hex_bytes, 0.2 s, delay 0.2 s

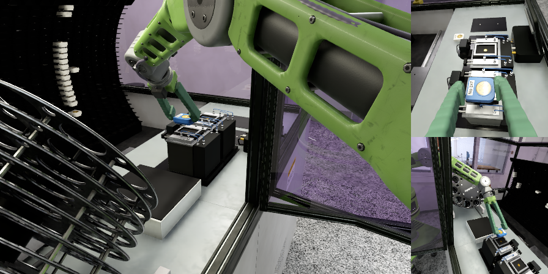R -77 319 937, 19 70 69, 96 0 -27, 61. Camera 547, 0 40 92, 100 1 0

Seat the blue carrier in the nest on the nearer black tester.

7BB80987B7FF800801A22
